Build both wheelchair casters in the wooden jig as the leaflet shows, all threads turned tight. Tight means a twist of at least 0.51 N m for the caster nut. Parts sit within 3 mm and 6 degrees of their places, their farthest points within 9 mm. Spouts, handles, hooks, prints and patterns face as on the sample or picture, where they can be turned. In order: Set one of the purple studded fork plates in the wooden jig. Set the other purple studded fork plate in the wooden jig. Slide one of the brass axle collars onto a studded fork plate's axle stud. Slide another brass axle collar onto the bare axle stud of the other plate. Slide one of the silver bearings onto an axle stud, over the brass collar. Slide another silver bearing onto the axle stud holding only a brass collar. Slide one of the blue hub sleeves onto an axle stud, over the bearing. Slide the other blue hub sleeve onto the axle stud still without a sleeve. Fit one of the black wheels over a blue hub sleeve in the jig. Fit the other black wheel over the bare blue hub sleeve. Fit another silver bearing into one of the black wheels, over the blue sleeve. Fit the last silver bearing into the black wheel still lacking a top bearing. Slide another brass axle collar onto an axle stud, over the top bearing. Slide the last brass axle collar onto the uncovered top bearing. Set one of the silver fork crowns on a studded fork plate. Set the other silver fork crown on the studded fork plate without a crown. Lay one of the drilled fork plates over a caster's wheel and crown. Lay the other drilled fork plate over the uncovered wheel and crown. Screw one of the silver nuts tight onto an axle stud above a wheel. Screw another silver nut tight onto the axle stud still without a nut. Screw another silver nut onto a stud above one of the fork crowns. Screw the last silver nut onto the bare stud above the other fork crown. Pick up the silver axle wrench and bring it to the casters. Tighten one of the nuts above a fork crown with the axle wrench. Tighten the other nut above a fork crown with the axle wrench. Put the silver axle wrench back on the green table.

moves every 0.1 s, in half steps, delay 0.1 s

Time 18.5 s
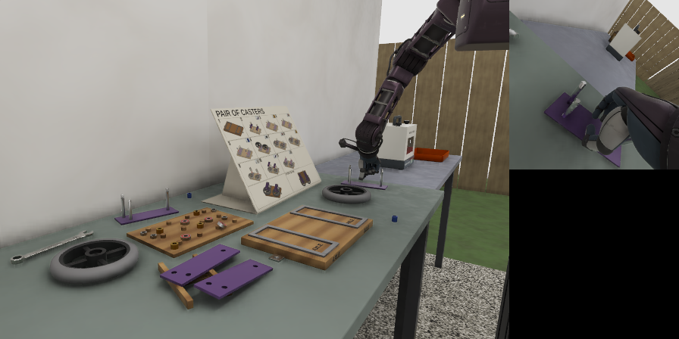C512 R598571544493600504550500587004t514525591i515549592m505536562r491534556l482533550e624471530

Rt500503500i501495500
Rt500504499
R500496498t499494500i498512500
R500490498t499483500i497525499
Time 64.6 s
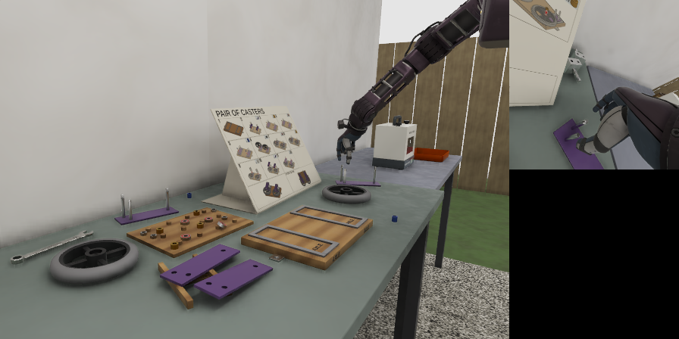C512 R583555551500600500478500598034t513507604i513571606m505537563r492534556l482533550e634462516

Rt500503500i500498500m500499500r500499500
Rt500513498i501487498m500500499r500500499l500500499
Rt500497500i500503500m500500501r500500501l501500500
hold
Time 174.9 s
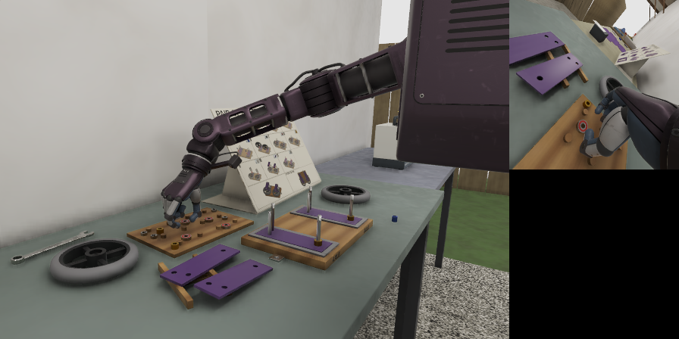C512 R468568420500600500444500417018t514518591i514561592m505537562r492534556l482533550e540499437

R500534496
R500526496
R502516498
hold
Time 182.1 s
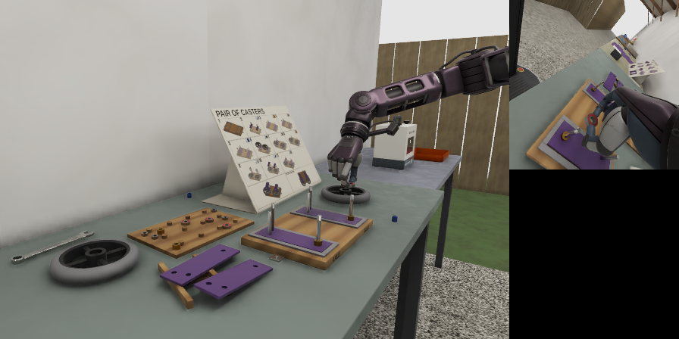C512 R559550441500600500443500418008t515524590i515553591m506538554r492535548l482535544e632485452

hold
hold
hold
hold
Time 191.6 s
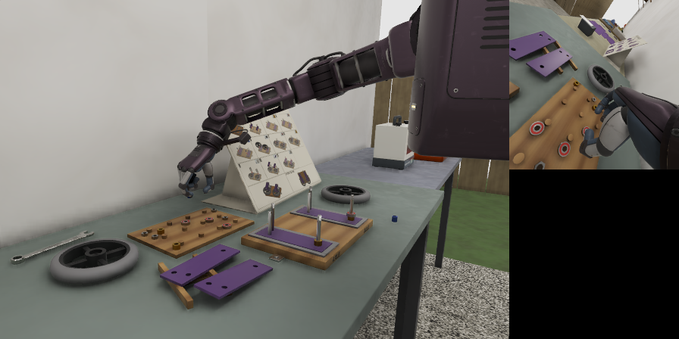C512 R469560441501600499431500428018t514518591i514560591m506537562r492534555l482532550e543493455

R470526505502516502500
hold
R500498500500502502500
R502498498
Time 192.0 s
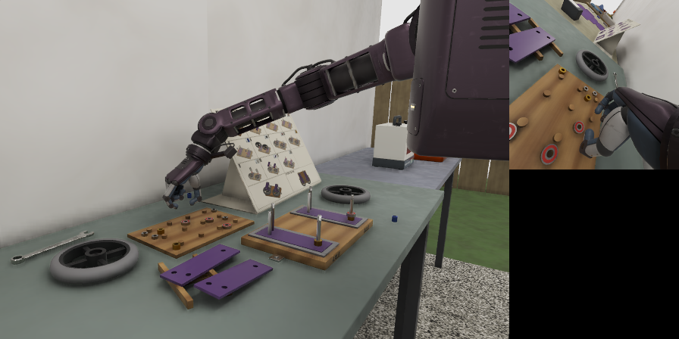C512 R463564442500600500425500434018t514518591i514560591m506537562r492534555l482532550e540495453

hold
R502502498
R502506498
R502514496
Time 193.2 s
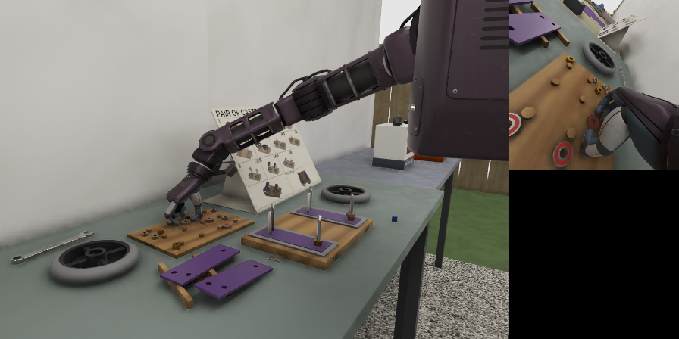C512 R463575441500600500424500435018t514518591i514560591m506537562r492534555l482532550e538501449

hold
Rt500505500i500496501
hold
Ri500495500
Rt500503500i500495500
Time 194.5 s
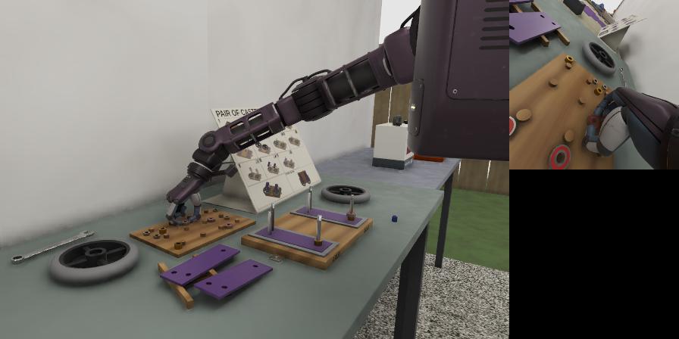C512 R463575442500600500424500435009t515524590i515553591m506537559r492534553l482533548e538501449

Rt500503499i500495499r499500498
Rm500500497r500500498l500500498
R500496498
R502494498m500500498r500501498l500501498
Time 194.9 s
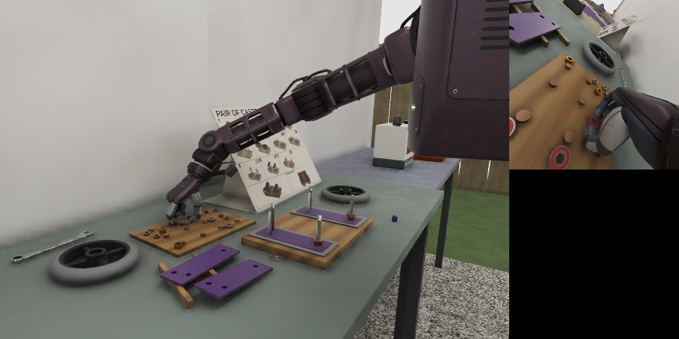C512 R463575441500600500424500435008t515524590i515553592m506537556r492534551l482533546e538501449

R502488498
R502478498
R502464496
R503452492
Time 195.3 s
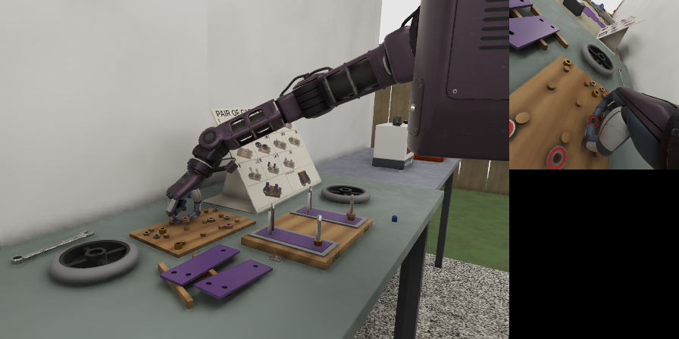C512 R464572441500600500424500435008t515524590i515553592m506537555r492535549l482534544e538500450

R507436489500502500500
R511422483500504500500
R518420474500506500500e526440526
R523428464500508500500
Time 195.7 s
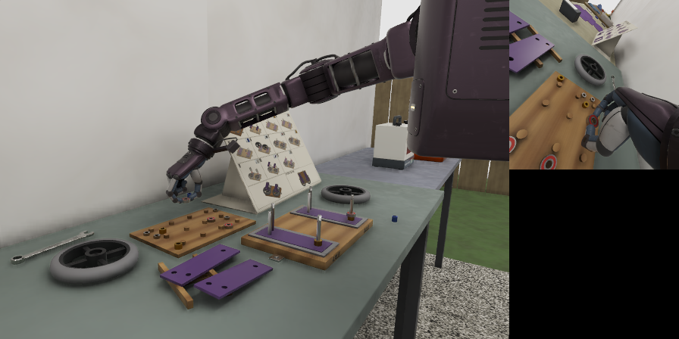C512 R465558439499600500423500436008t515524590i515553592m506537555r492535549l482534544e542492455

R530452449500510500500
R536476436500512500500
R539494438500514498500
R533504447500512498500
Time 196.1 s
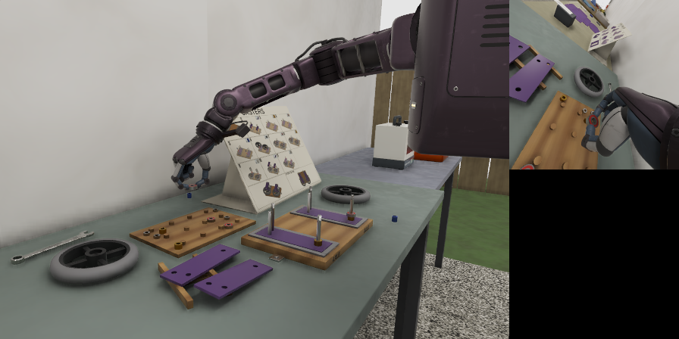C512 R472550427499600501418500443008t515524590i515553592m506537555r492535549l482534544e549480459

R519506466
R507502485498502500500
hold
hold
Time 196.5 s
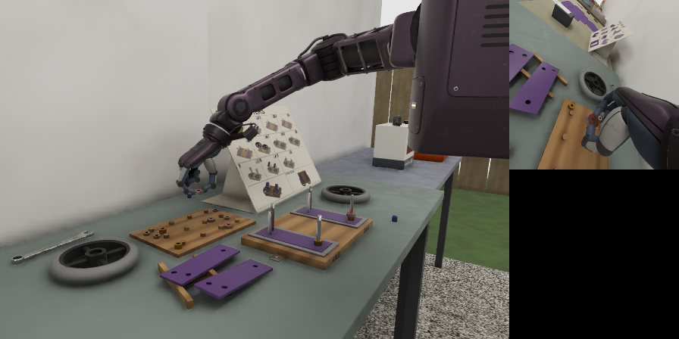C512 R475551423500600500416500445008t515524590i515553592m506537555r492535549l482534544e549479459

B499500499
B491501492
B477503478
B463506463
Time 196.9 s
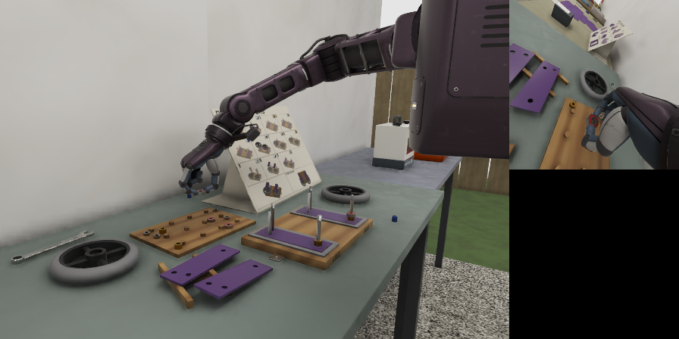C512 R480552425500600500415500448008t515524590i515553592m506537555r492535549l482534544e557479458

B452508453
B447509448
B448509448
B454509454
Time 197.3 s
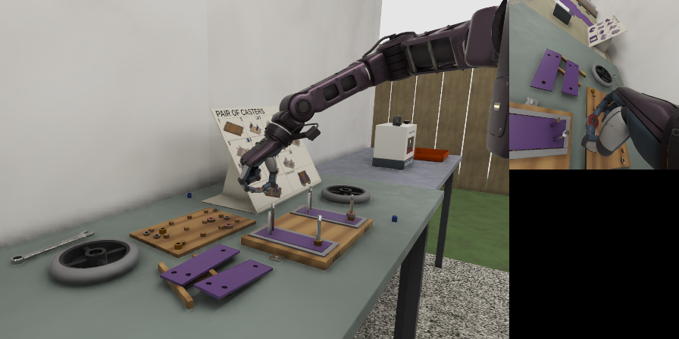C512 R514550427499600500408499462008t515524590i515553592m506537555r492535549l482534544e593479449

B464506464
B478503478
hold
Rt499502499i501495497r500501499
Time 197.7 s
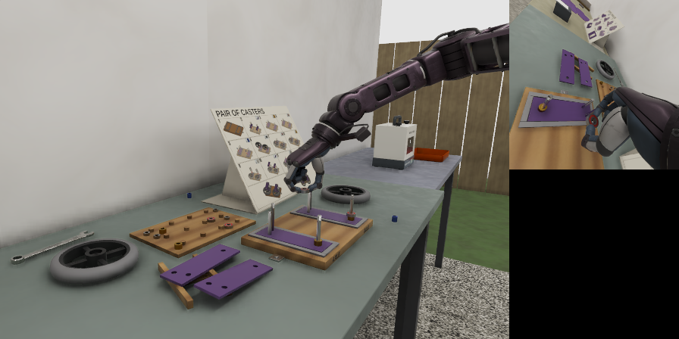C512 R530550426499600500405499469008t515524590i515553592m506537555r492535549l482534544e611479442

hold
hold
hold
hold
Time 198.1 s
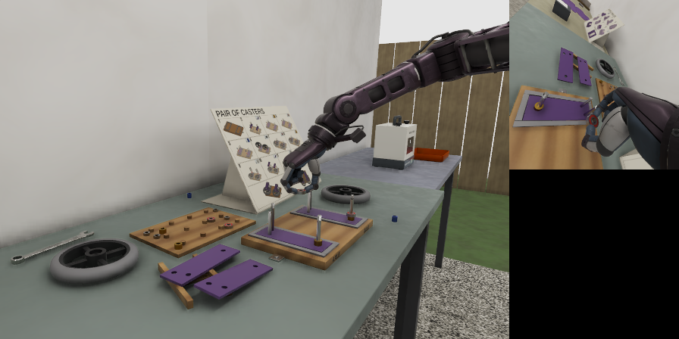C512 R529551427500600500405500468008t515524590i515553591m506537555r492536548l482534544e610479442

hold
hold
R505500484500502500500
R511498465500506500500
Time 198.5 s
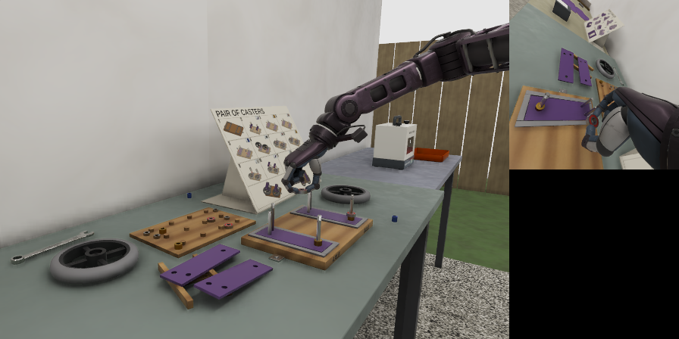C512 R529551426500600500405500469008t515524590i515553591m506537555r492536548l482534544e610479442

R519498440500512500500
R523498420500518500500
R523498418500518500500
R518496432500516500500
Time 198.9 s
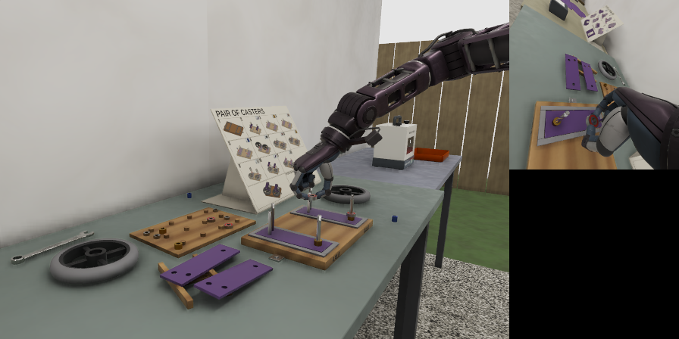C512 R533551413500600500403500477008t515524590i515553591m506537555r492536548l482534544e611478443

R511498461
hold
R500500496
hold
hold
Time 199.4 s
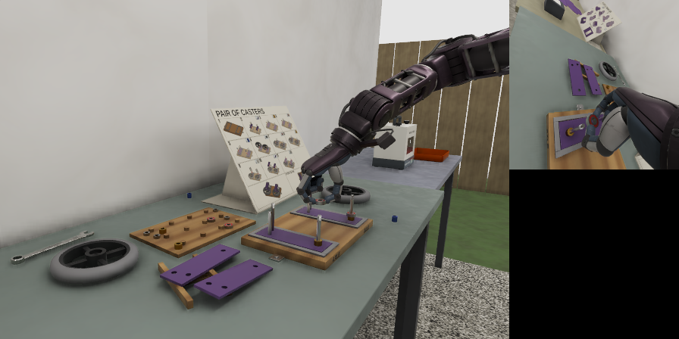C512 R535551407500600500402500483008t515524590i515553591m506537555r492536548l482534544e611482442

hold
R500504498
R500508498
R500514498498500500500
R500518496
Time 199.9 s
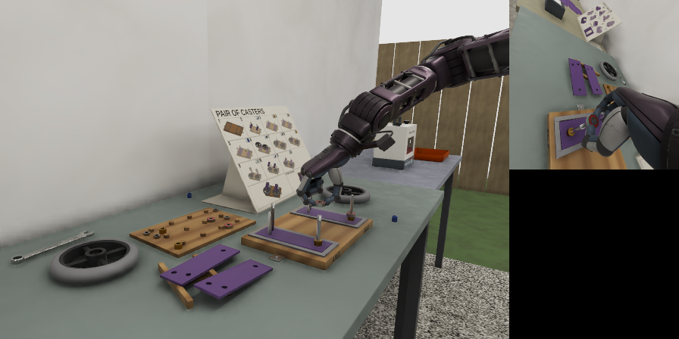C512 R535552407500600499402500482008t515524590i515553591m506537555r492536548l482534544e611483442

R502520496498502500500
R500518498
R500514498
R500510498
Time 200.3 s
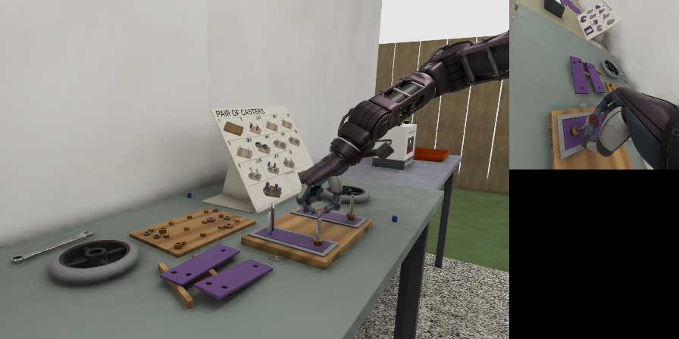C512 R535556406500600498401500483008t515524590i515553591m506537555r492536548l482534544e611485442

R500506498
R500506498
hold
hold
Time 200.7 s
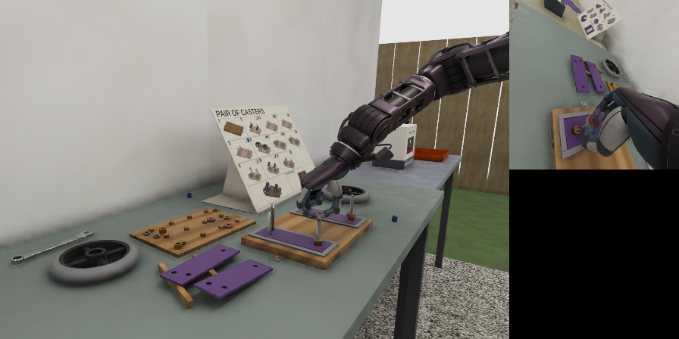C512 R535557407500600498401500483008t514524590i515553591m506537555r492536548l482534544e611486442

hold
R500502498
R500508498
R500516498
R500520498
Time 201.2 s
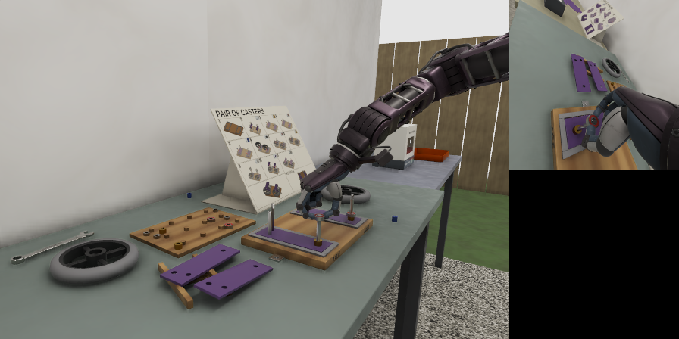C512 R535559407500600498401500483008t514524590i515553591m506537555r492536548l482534544e611487442

R500524498
R500528496
R500528496
R500528498
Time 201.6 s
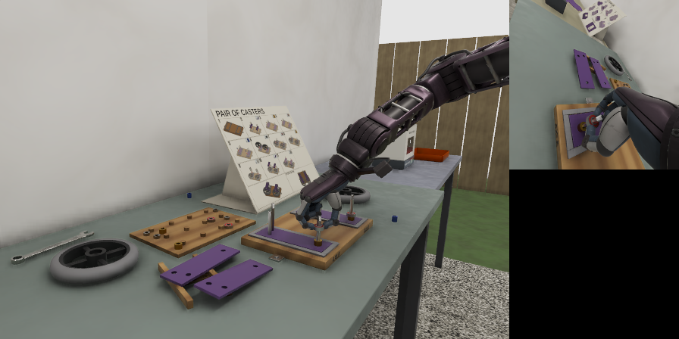C512 R535565406500600498401500483008t514524590i515553591m506537555r492536548l482534544e610491441

R500524498
R502518498
R500512498
R500508498
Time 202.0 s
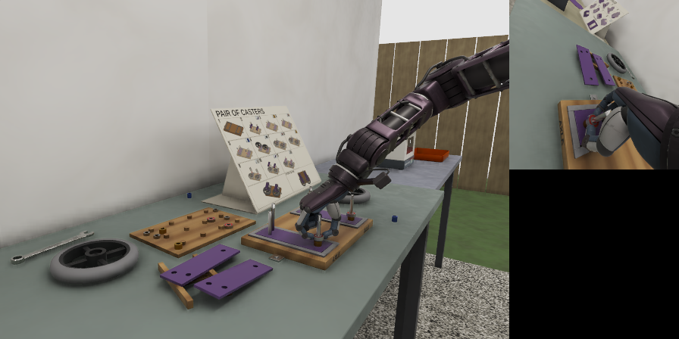C512 R535569406500600498401500483008t514524590i515553591m506537555r492536548l482534544e609493441

hold
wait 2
Rt500501500i501496499
Ri500499500
Rt500498500i500502500
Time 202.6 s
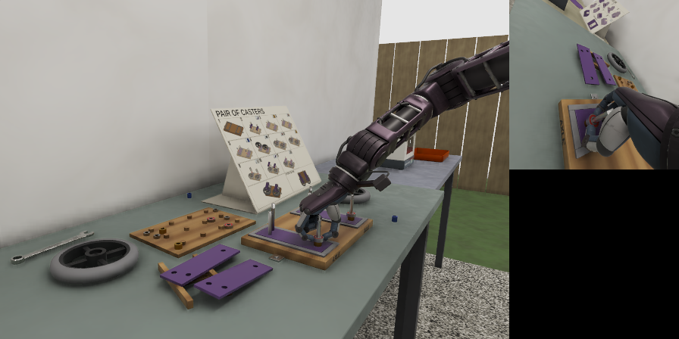C512 R535569406500600498401500483008t514524590i515553591m506537555r492536548l482534544e609494440

Rt499496500i499504500
Rt499494501i499506500m500500501r500500501l500500501
Rt499495500i499506500m500500504r500498503l500499502
Rt500498500i500503500m500500505l501498503
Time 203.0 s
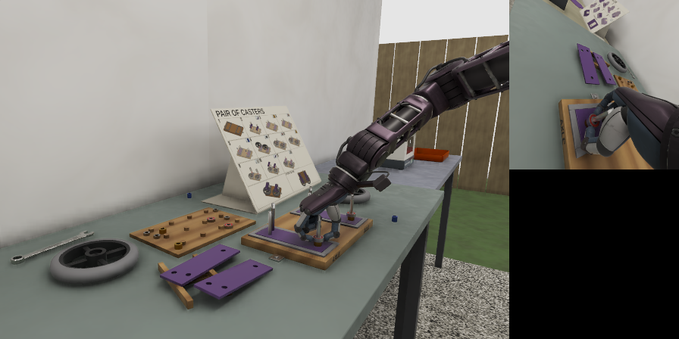C512 R535569406500600498401500483014t514520591i514557591m506537555r492536548l482534544e609494440

Ri500501500m500500505r500498503l501498503
R500498498m500500504r500499503
Rr500500502
R500496498r500500502l500500501
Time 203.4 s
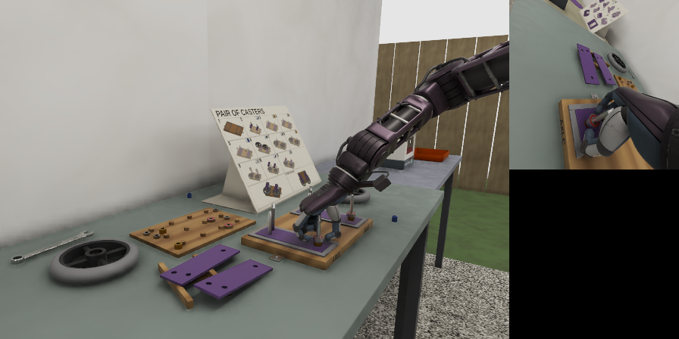C512 R535569406500600498401500483018t514518591i514560591m506537561r492533552l482532547e609494440

R500492498l500500501
R500488498r500500502l500500501
R500488498l500500501
R500490498m500500501
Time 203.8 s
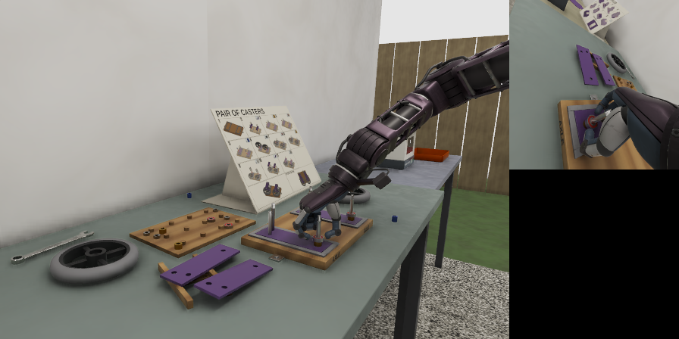C512 R535568406500600498401500483017t514518591i514560591m506537562r492533554l482532549e609493441

hold
R500496498l500501501
hold
hold
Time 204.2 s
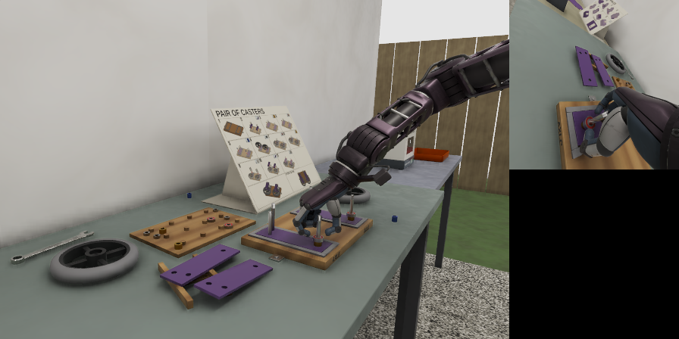C512 R535567406500600499401500483017t514518591i514560591m506537563r492533555l482532549e609492441

R500492498t500503500i500498500
R500484498t500502500m500500499
R502468498t500505499i500496499m500500497r500501498l500500498e500474504
R502454498t500500499i500499500m499500500r500501500l501500500
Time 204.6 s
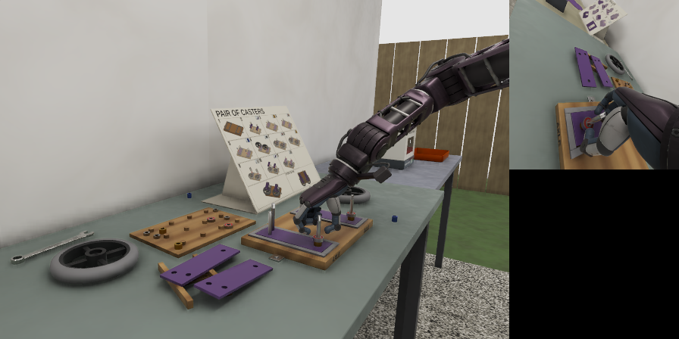C512 R535565407500600498401500483015t514520591i514559591m506537563r492533555l482533550e610491441

R500440498t500503499i500497499m500500499r500500499l500500499
R502434500500502500500t500499500i500499500m500500501r500500501l500500501
R513438513500510500500t500502500i500497499m500500499r500500499l500500499
R527446528502522500500t500499500i500500501m500500501r500500501l500500501
